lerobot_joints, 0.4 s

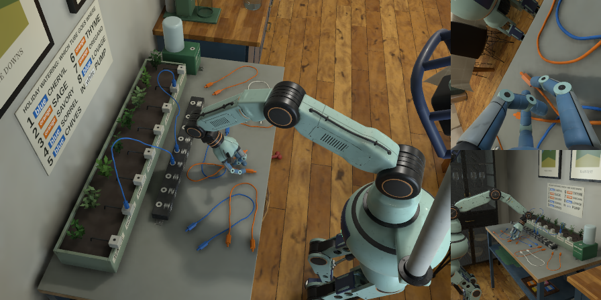R joints 13 56 68 -7 88 -11, 426 -146 857, -66 0 -75, 75 1 -66, 24, tips 0 26 109, 15 9 147, -15 9 146. Torso joints 275. Base. Camera 342 780 2072, 11 -63 -77, -98 -17 1
{"j1.pos": 13.3, "j2.pos": 56.3, "j3.pos": 68.2, "j4.pos": -7.1, "j5.pos": 88.3, "j6.pos": -11.4, "grip.pos": 17, "thumb_x.pos": 0.0, "thumb_y.pos": 25.9, "thumb_z.pos": 109.5, "index_x.pos": 15.1, "index_y.pos": 8.8, "index_z.pos": 146.7, "middle_x.pos": -15.1, "middle_y.pos": 8.7, "middle_z.pos": 146.4, "t1.pos": 274.8, "forward.pos": 0.0, "left.pos": 0.0, "turn_left.pos": 0.0}

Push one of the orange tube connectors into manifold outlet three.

{"j1.pos": 13.4, "j2.pos": 56.1, "j3.pos": 70.2, "j4.pos": -7.3, "j5.pos": 86.9, "j6.pos": -11.2, "grip.pos": 17, "thumb_x.pos": 0.0, "thumb_y.pos": 25.7, "thumb_z.pos": 109.2, "index_x.pos": 15.2, "index_y.pos": 9.0, "index_z.pos": 146.6, "middle_x.pos": -15.0, "middle_y.pos": 8.6, "middle_z.pos": 146.4, "t1.pos": 274.8, "forward.pos": 0.0, "left.pos": 0.0, "turn_left.pos": 0.0}
